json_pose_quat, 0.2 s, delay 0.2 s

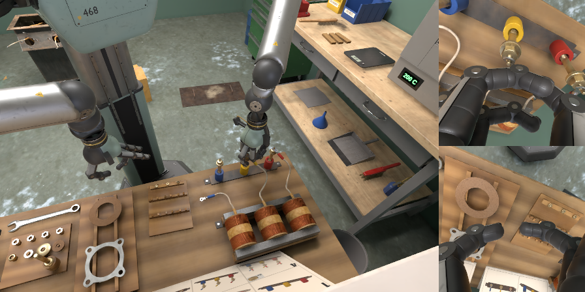R 282 -201 157, 0 0 -100, 3 100 0, 17, tips 0 -18 129, 23 101 131, 0 16 130, -23 103 129. L 525 172 123, 14 -4 -99, 12 99 -3, 29, tips 0 16 136, 23 22 99, 0 -31 143, -23 22 97. Base. Camera 778 -255 762, -45 46 -77, 69 72 3
{"right": {"position": [0.282, -0.201, 0.157], "rotation": [0.000, -0.014, -1.000, 0.001], "gripper": 0.017, "thumb": [0.000, -0.018, 0.129], "index": [0.023, 0.101, 0.131], "middle": [0.000, 0.016, 0.130], "ring": [-0.023, 0.103, 0.129]}, "left": {"position": [0.525, 0.172, 0.123], "rotation": [0.070, 0.061, 0.996, -0.018], "gripper": 0.029, "thumb": [0.000, 0.016, 0.136], "index": [0.023, 0.022, 0.099], "middle": [0.000, -0.031, 0.143], "ring": [-0.023, 0.022, 0.097]}, "base": [0.000, 0.000, 0.000]}

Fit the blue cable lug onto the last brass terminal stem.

{"right": {"index": [0.023, 0.103, 0.129], "middle": [0.000, 0.016, 0.131], "ring": [-0.023, 0.102, 0.129]}, "left": {"position": [0.522, 0.173, 0.163], "gripper": 0.030, "thumb": [0.000, 0.018, 0.138], "index": [0.023, 0.022, 0.098], "middle": [0.000, -0.030, 0.146], "ring": [-0.023, 0.022, 0.098]}}
